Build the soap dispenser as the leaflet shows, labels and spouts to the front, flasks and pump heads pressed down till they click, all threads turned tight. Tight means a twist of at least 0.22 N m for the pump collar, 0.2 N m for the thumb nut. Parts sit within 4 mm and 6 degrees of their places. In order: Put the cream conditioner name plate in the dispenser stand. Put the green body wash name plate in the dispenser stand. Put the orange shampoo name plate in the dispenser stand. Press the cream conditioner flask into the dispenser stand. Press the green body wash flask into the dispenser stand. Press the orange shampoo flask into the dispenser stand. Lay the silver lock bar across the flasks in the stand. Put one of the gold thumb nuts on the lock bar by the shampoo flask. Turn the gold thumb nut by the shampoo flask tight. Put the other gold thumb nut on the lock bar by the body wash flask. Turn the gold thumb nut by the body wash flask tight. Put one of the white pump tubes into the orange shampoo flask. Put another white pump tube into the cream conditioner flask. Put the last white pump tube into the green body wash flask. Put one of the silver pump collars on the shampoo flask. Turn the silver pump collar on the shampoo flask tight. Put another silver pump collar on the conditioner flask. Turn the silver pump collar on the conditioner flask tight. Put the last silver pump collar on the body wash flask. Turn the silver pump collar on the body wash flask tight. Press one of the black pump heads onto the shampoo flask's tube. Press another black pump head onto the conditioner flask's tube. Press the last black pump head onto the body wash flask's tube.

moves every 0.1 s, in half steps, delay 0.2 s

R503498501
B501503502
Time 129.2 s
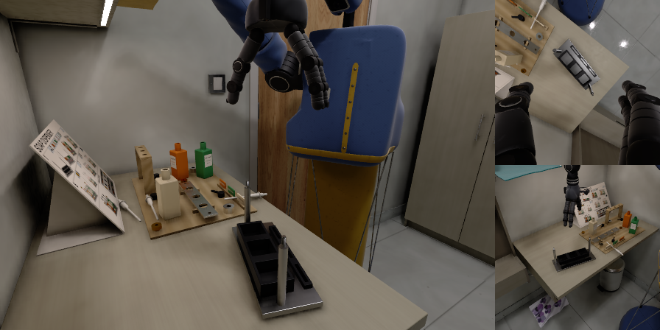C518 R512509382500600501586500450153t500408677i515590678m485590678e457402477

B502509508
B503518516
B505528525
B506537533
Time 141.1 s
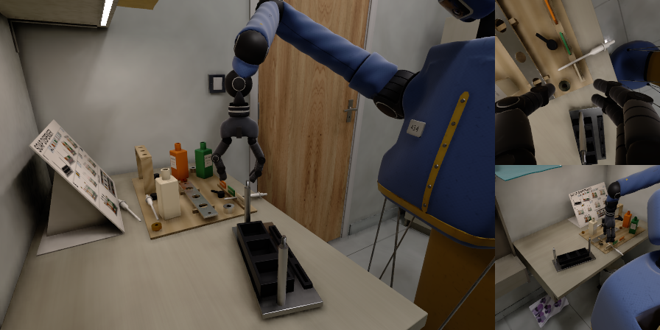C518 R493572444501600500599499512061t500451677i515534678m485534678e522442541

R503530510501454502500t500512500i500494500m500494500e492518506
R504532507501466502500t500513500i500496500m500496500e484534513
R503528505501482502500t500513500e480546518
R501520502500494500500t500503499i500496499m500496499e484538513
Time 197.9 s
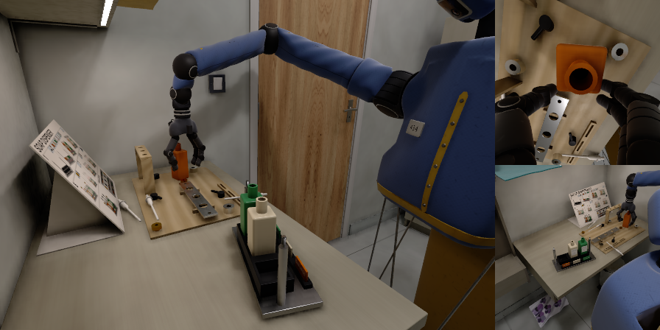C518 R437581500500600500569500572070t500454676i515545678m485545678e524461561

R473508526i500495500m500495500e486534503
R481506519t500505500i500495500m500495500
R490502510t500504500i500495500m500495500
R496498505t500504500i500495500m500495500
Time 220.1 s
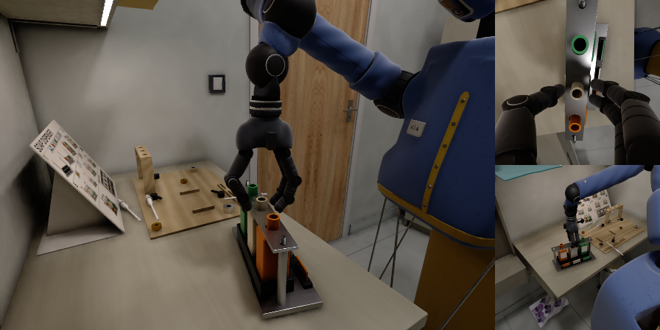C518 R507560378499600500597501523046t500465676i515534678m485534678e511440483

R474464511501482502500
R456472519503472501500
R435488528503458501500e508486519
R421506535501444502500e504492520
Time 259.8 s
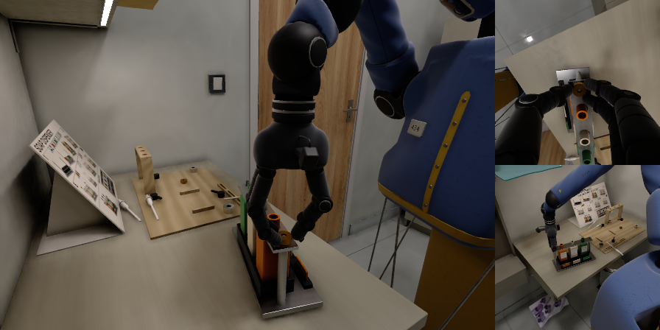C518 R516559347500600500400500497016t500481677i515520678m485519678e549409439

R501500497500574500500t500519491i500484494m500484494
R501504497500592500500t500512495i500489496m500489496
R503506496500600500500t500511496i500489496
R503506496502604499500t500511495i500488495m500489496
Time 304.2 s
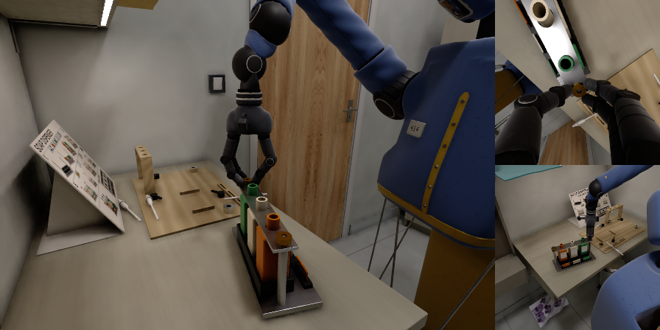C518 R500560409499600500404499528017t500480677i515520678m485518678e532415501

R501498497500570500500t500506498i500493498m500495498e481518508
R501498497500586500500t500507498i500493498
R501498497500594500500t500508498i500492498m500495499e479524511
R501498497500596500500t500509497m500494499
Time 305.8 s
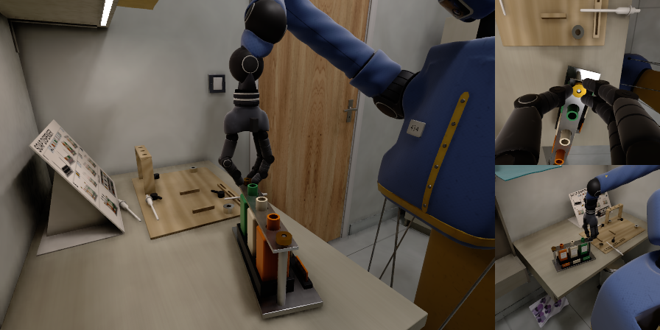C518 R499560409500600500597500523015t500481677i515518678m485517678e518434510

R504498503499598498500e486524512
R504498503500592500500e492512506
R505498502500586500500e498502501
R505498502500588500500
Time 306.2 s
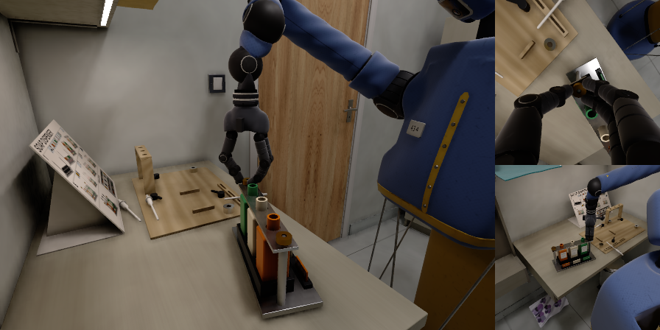C518 R499560410501600499588499452014t500481677i515518679m485518678e515437513

R505498502500592500500e490520507
R506498499500596500500
R506498499499598498500e488522507
R506498499499596498500
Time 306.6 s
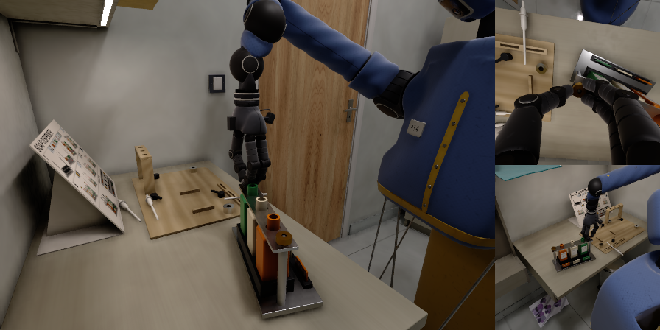C518 R499560410500600499538499408014t500481676i515518679m485518678e514440514

R506498499500594500500e488520504
R505500497500594500500
R505500497500594500500e490520503
R505498497499594498500
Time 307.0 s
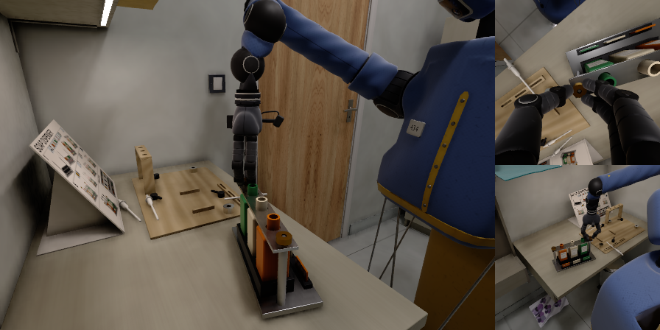C518 R500560410500600499468499405014t500481676i515518679m485518678e512444515

R505498497500586500500e491518500
R504498498500550500500
R504498498500516500500
Rt500507497i500493498
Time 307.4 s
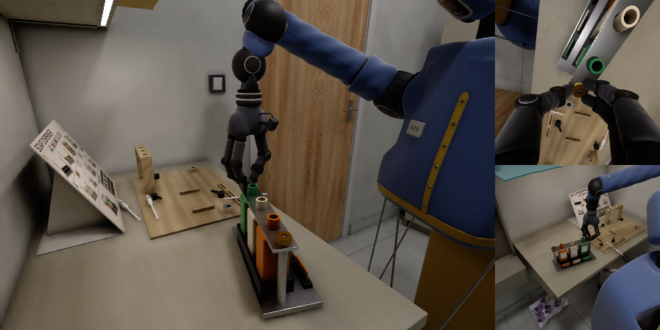C518 R500560410499600499417499444014t500481676i515518679m485518678e510447516

Rt500506498i500494498m500496499
Rt500504498i500496498m500497499
R504498498502496499500t500501500i500499500m500499500e504490495
R504498498502488499500t500499500i500501500m500501500e512474493
R502496499500470500500t500498500i500502500m500502500e518466495
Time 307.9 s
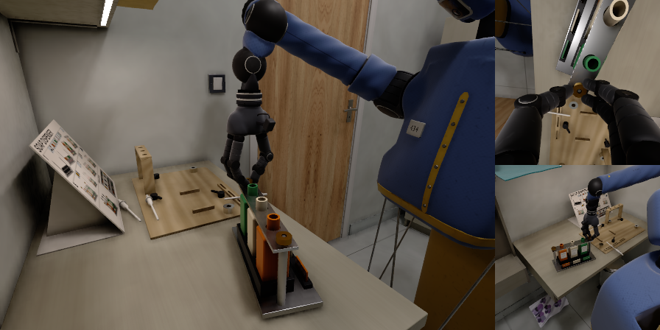C518 R500560410500600499416499446015t500481676i515519679m485518678e511446515

R502494499500448500500t500496500i500503500m500504500
R502494499500426500500t500495500i500505500m500505500e511484499
R500494500500412500500m500505500
R500494500501408502500i500502499m500504500e511482499
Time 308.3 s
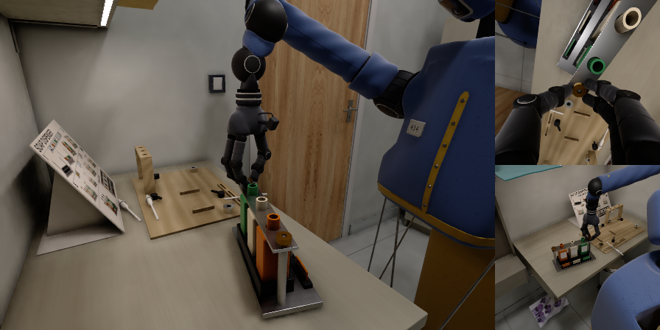C518 R500560410500600500436500424021t500478677i515521679m485521678e514439514

R499496498501410502500m500501500
R501498497500410500500m500499500e500500500
R501498497500408500500
R499498498500406500500
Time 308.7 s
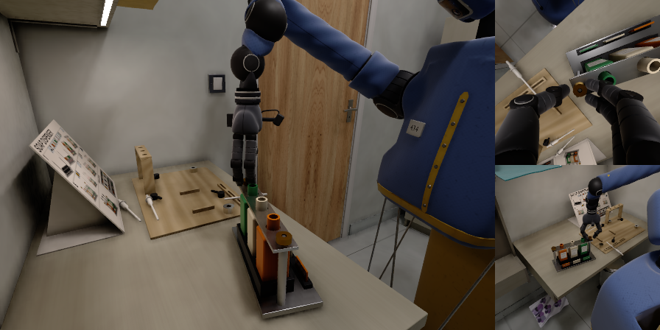C518 R499559410500600500498500400027t500475677i515524678m485525678e516436513

R501496497501406502500e510484493
R501496497501406502500
R503496496500404500500e511480492
R501498497500404500500
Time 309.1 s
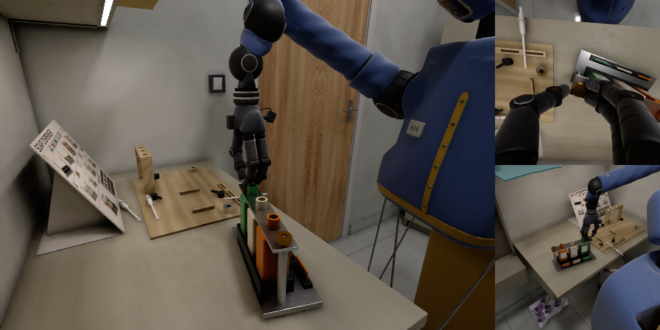C518 R499559410501600500563500423026t500475677i515524678m485523678e518433512

R500498496501406502500e510482490
R502498495501404502500e513480486
R503496496500404500500
R503496496500404500500e513480491
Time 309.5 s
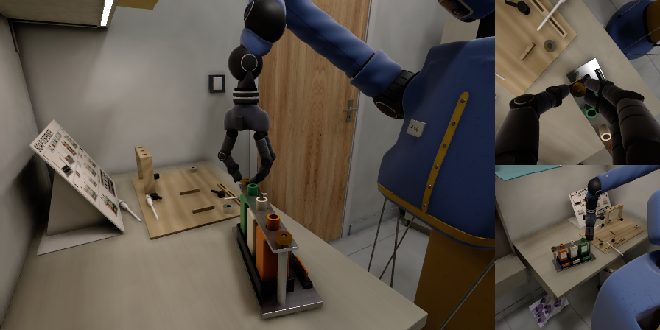C518 R499559409501600500599499484027t500475677i515524678m485523678e521428508

R503498496500402500500
R504498495501402502500e515478485
R505498497501400502500
R505496497500400500500e517478489
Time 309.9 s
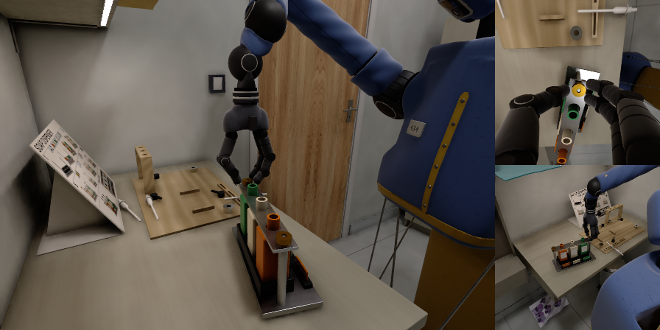C518 R499559409501600501584499555027t500475677i515524678m485523678e524424505

R504496498500400500500
R505498497498400501500e518478488
R504498500500400500500
R504498500500402500500
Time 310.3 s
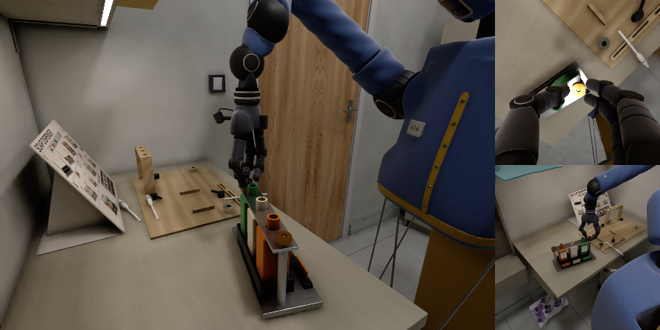C518 R499559409500600501524499597027t500475677i515524678m485523678e529418502

R504498498500402500500e516482487
R504500498501400502500
R504500500501400502500e519480485
R504500500500402500500
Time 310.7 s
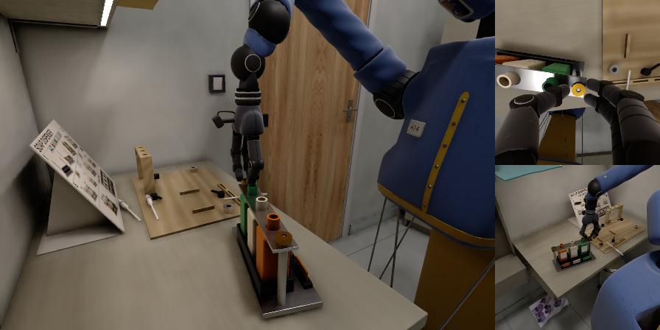C518 R500559409500600501451499587026t500475677i515524678m485523678e533413498

R505500502500402500500e517484489
R503500501500430500500
R502498499500470500500
hold
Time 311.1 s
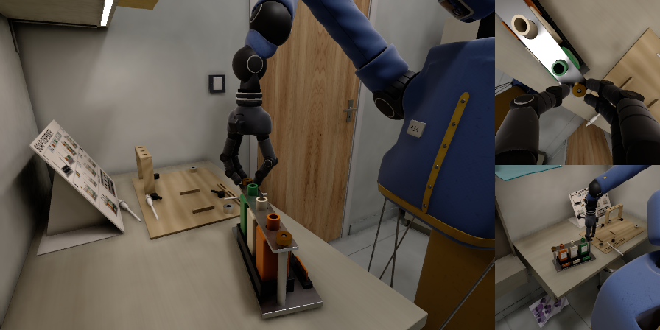C518 R500560409499600500406499533026t500475677i515524678m485523678e537409495

hold
R504498498500504500500t500505500i500495500m500495500
Re482516514
R504498498500506500500t500505500m500495500e477522521
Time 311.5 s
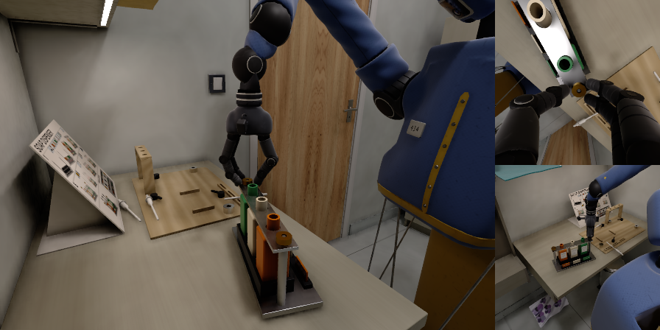C518 R500560409500600500404500527026t500475677i515524678m485523678e537409495

R502498499500510500500t500505500i500501500m500495500e475524520
R502498499500518500500t500504499i500496499m500497499e469532523
R503498496500528500500t500514494i500488496m500489496e464540526
R501498497500546500500t500519491i500483494m500485494
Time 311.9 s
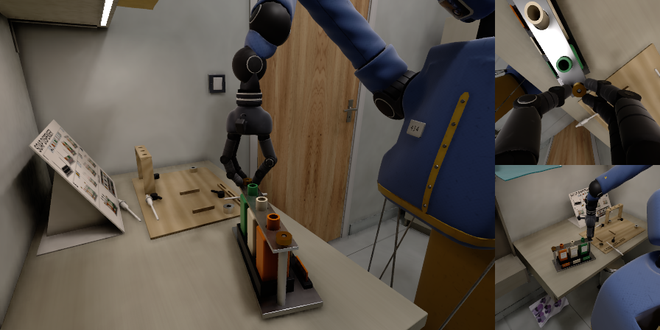C518 R500560409500600500406500533018t500480677i515521678m485519679e532414500

R501498497500566500500i500485494
R501498497500582500500t500520491i500484494m500485494
R501496497500592500500t500524489i500481493m500482493
R499498498500598500500t500526487i500480492m500480492e481522508
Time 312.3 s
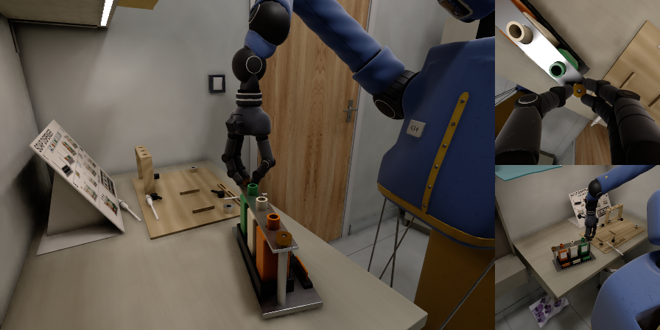C518 R500560409500600500426500567014t500482676i515518677m485517678e527421504

R499498498500598500500
R499496498500598500500m500481492
R500496500500598500500e481526510
R500498500500598500500
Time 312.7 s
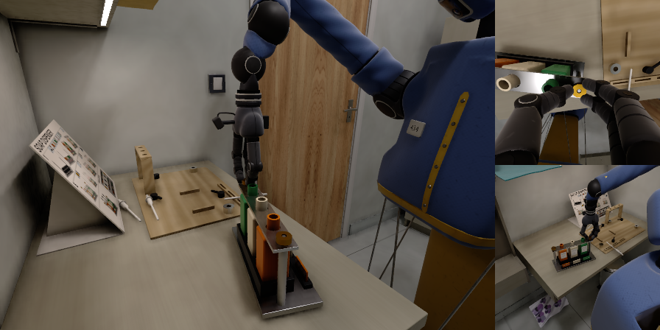C518 R500560408500600500490500599013t500482676i515517677m485516677e523426506

R500498500500598500500e484524508
R501498502500598500500
R501496502500598500500
R501498502500598500500e483524511
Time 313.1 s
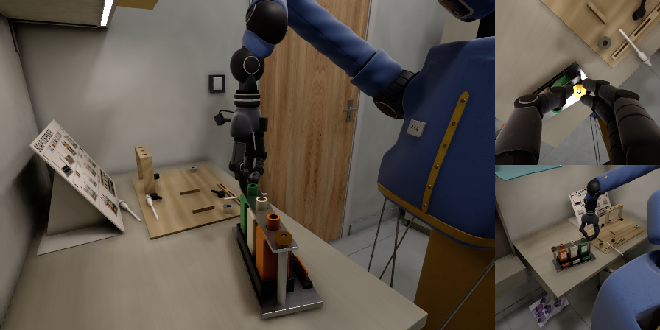C518 R499560408500600500560500580013t500482676i515517677m485516677e519430509

R502498504499598498500
R504496503499596498500e486524512
R504498503502598499500
R504498503502598499500e488522507
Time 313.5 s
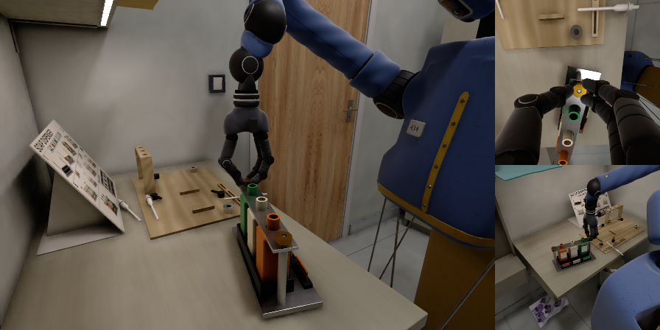C518 R499560409501600499598500519012t500482676i515517677m485516677e516435512

R504496503500584500500e498506505
R505496502500560500500e502498504
R505496502500546500500
R505498502500540500500
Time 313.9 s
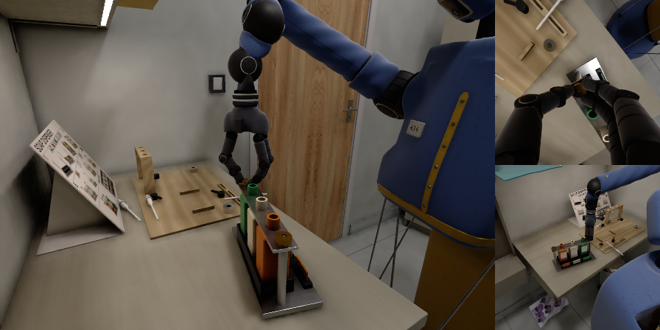C518 R499560409501600500589499455012t500482676i515517677m485516678e515437513

R504498500500540500500
R504496500500540500500e496506502
R504498500502540499500
R506498499502542499500
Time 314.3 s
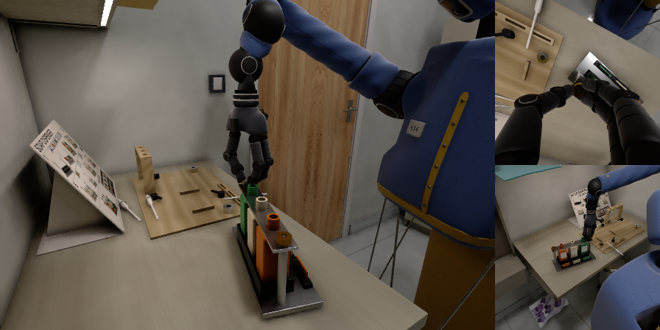C518 R499560410501600499571499429012t500482676i515517677m485517678e515439514

R504498500502536499500
R504498500503524501500
R506498499503516501500
R506498499501514502500
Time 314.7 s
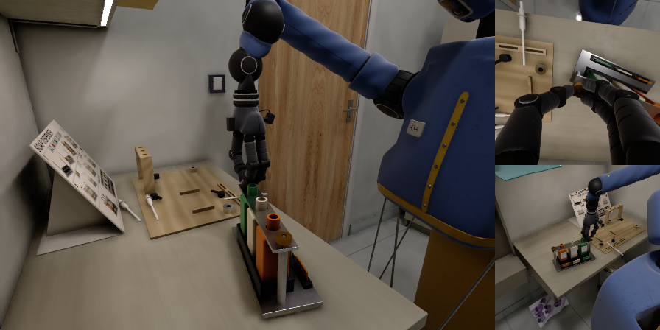C518 R499560410501600499549499413012t500483676i515517677m485517678e513441514

R504498500500514500500
R504496500502512499500
R506496499502520499500e501500497
R505498497500532500500m500479491
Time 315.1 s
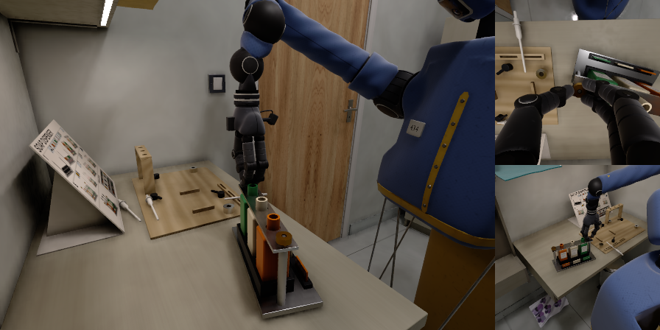C518 R499560410501600499539499408012t500483676i515517677m485517678e513441515

R506496499500532500500
R504496500500524500500
R504498498500516500500
R505496497500514500500
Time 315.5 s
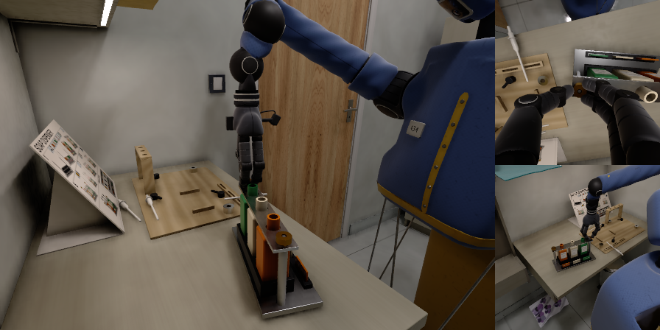C518 R499560410500600499520499402013t500482676i515517677m485517678e513442515

R502498499500500500500
hold
hold
hold
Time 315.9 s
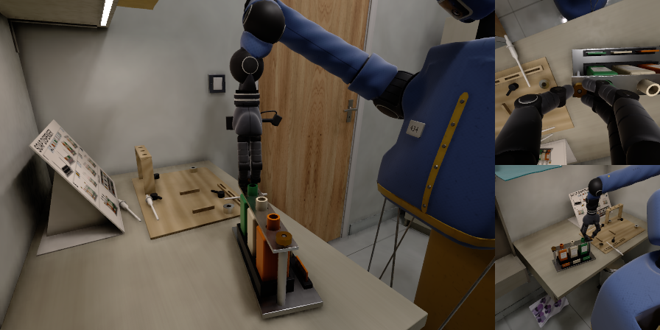C518 R499560410501600499516499401012t500483676i515517677m485517678e513443516

hold
R504496498t500523489i500483493m500481491
R504494498t500511496i500492498m500491497
R504490498t500499500i500501500m500501500
R504484498t500498500i500502500m500502500
R504474498t500497499i500502499m500502499
R502460499t500497499i500503499m500503499
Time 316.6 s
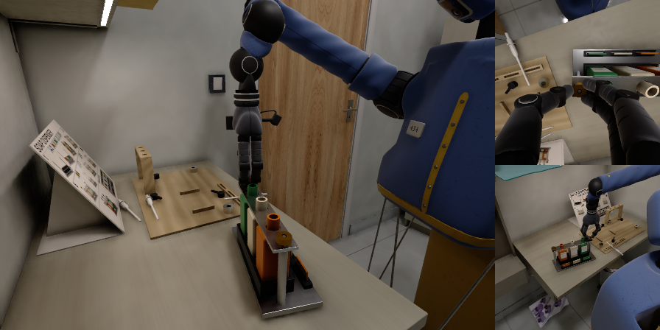C518 R499560410501600499517499401016t500481676i515519678m485519678e513442516

R502444499t500496500i500504500m500504500e519472506
R501432497t500496501e535448502
R503442496i500502501m500502501e538446498
R504462498e528462497
